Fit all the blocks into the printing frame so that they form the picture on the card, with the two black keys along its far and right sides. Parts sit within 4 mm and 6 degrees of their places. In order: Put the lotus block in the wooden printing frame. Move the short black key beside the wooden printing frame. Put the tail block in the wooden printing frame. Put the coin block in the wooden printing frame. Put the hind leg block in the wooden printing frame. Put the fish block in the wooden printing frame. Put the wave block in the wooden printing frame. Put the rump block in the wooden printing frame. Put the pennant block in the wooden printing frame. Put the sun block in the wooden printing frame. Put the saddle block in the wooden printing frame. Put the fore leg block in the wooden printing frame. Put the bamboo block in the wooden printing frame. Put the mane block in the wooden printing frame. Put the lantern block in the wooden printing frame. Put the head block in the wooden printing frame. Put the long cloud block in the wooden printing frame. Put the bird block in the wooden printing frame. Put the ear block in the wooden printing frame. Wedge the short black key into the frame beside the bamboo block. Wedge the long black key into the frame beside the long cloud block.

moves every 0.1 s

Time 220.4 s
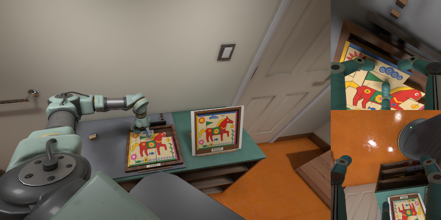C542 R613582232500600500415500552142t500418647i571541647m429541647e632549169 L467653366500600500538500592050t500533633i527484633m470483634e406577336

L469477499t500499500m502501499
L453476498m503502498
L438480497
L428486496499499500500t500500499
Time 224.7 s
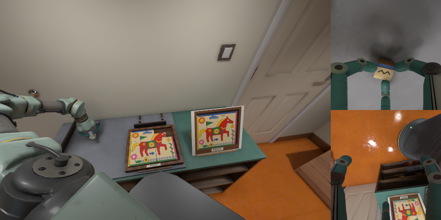C542 R614582232500600500415500552142t500418647i571541647m429541647e633549170 L388659363499600500535500594037t500526633i523486632m477486633e378555309

Lt500496498i495503498m505504497
hold
hold
L500496499
L500492499
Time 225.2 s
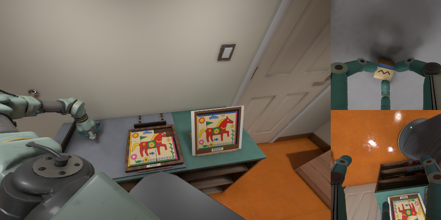C542 R614582232500600500415500552142t500418647i571541647m429541647e633549170 L388659363499600500535500594037t500526633i523486632m477486633e378555309

L500484499
L501477499
L507472499e494493490
L516472500500501500500
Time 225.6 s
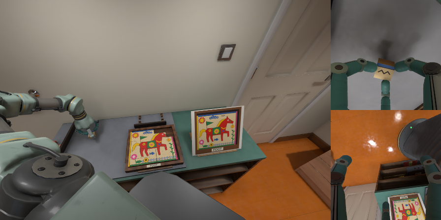C542 R614582232500600500415500552142t500418647i571541647m429541647e633549170 L389652363499600500535500594037t500526633i523486632m477486633e377552307

L533477502500502500500
L548484503500504500500
L566491505500505500500
L576496505500506500500
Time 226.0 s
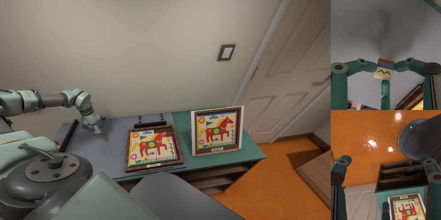C542 R614582232500600500415500552142t500418647i571541647m429541647e633549170 L403646364499600500539500592037t500527633i523486633m477486633e377553308

L581498505500507500500
L582499505500507499500m504505497
L582499505500507499500
L583499505500506499500
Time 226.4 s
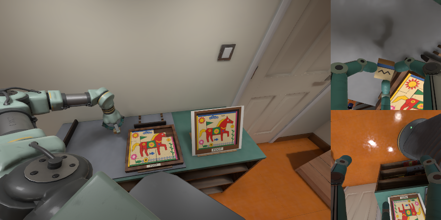C542 R614582232500600500415500552142t500418647i571541647m429541647e633549170 L431646366500600500546500589037t500527633i522486632m477487633e385562319

L583499505500506500500
L583499506500506500500e549526542
L582499506500507500500
L581498506500507500500i497504498m505504497
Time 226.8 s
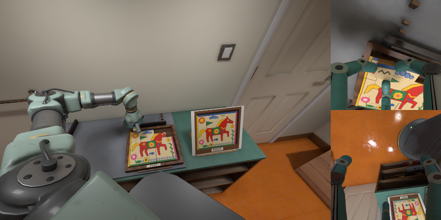C542 R613582232500600500415500552142t500418647i571541647m429541647e633549169 L460647368500600500553500585037t500527633i522486632m477487633e401572333

L575498505500506500500
L566499504500505500500
L549499502501504500500
L532499501
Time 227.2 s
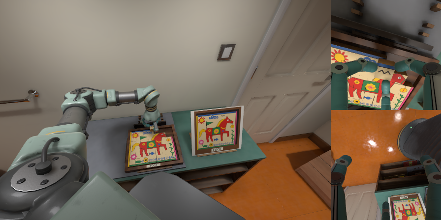C542 R613582232500600500415500552142t500418647i571541647m429541647e632549169 L483647370499600500558501581037t500527633i522487632m477487633e419577343

L516498500
L506499500500501499500
hold
hold
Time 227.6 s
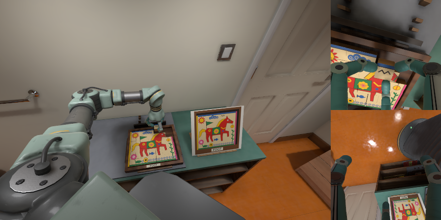C542 R613582232500600500415500552142t500418647i571541647m429541647e632549169 L488646370500600500559500580037t500527633i522487632m477487633e423578344

hold
L498500499500499500500
L497503499
L497507499
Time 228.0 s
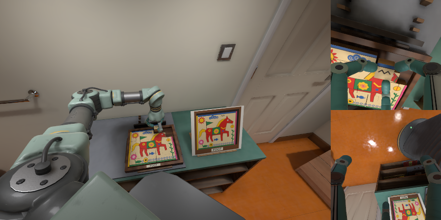C542 R613582232500600500415500552142t500418647i571541647m429541647e632549169 L487647370500600500559500581037t500527633i522487632m477487633e422578344

L498511499
L499513499
L499514499
L499513499
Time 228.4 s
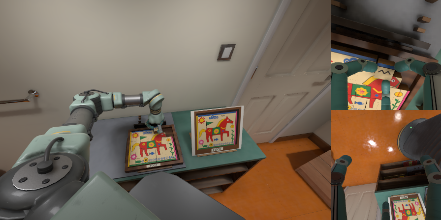C542 R613582232500600500415500552142t500418647i571541647m429541647e632549169 L487652370500600500559500581037t500527633i522487632m477487633e423580344

L499511499
L499508499
L498505497
L498502497
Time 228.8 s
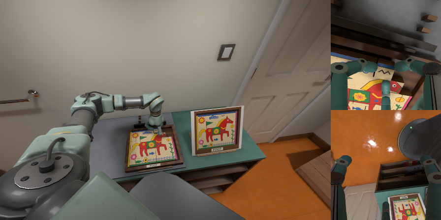C542 R613582232500600500415500552142t500418647i571541647m429541647e632549169 L487655370500600500559500581037t500527633i522487632m477487633e423582343

L498501496
hold
hold
hold
Lt500496498i498502498m503503498
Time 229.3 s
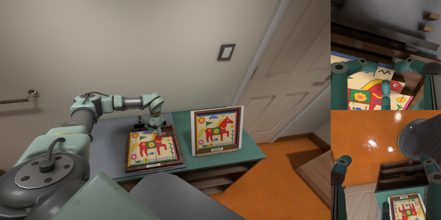C542 R613582232500600500415500552142t500418647i571541647m429541647e632549169 L487656369500600500559500581037t500527633i523487632m477487632e422582343

Lt500499500i499501500m501501500
Lt500501500i501500500m499500500
L499499499t500502500i502499500m498499500
Lt500504500i503498500m496498500
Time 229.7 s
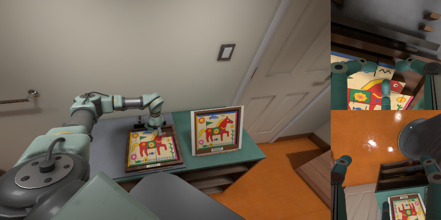C542 R613582232500600500415500552142t500418647i571541647m429541647e632549169 L486656369500600500559500581039t500529633i523487632m476487632e422582343

Li503498500
Li503498501
Lm498498501
hold
L499497499i502499501
L498493499
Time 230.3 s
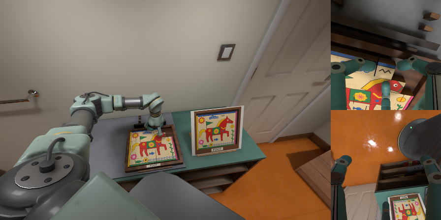C542 R613582232500600500415500552142t500418647i571541647m429541647e632549169 L486655369500600500559500581046t500532633i526485633m473485632e422582343

L493487498500497500500
L485480497500493500500t500502501i502499501m499499501
L468477493500486500500t500501501
L452476490500480500500i501499500
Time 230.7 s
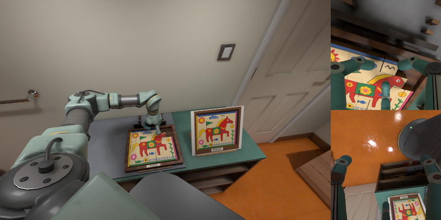C542 R613582232500600500415500552142t500418647i571541647m429541647e632549169 L482650368500600500553500585049t500533634i528484634m472484633e418579342

L436481487500474500500m499500500
L427486485500469500500
L422493484500467500500
L421496484500466500500
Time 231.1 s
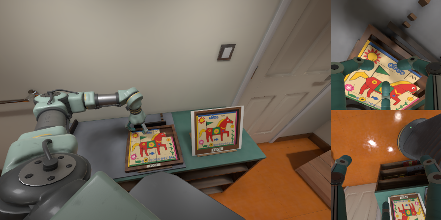C542 R613582232500600500415500552142t500418647i571541647m429541647e633549169 L459645364500600500521500598049t500532634i528483633m472484634e398572331

L421498484500466500500
L421498483499466500500
L421498483500466500500
L421499483500466500500
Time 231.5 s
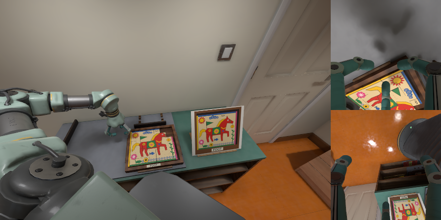C542 R613582232500600500415500552142t500418647i571541647m429541647e633549170 L432645358500600500481500598049t500532634i528483633m472484634e382560316

L421499484500466500500
L421499484500467500500e480468462
L421498484500467500500
L421498483500467500500
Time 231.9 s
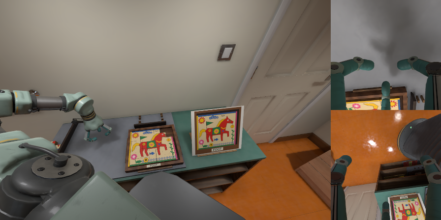C542 R614582232500600500415500552142t500418647i571541647m429541647e633549170 L405645353500600500444500583049t500532634i528483633m471484634e375547302

L421498483500466500500
L420498483500466501500
L421498484500466501500
L421499484500466501500e494499482
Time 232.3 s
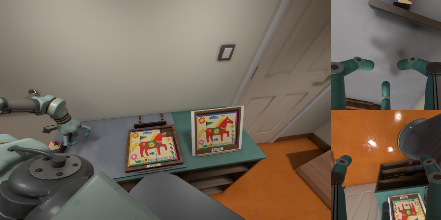C542 R614582232500600500415500552142t500418647i571541647m429541647e633549170 L377645348500600500415500553049t500532634i528483633m471484634e372542293

L421499484500466500500
L422499483500467500500
L427498484500469500500
L437498486500473501500
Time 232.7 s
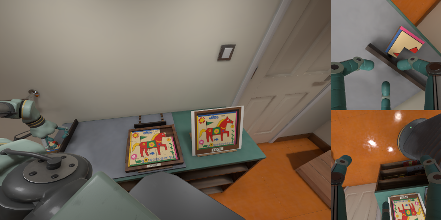C542 R614582232500600500415500552142t500418647i571541647m429541647e633549170 L350645342501600500401501516049t500532634i528483633m471484634e370544290

L453498490500480501500
L469498493500487501500
L484498496
hold
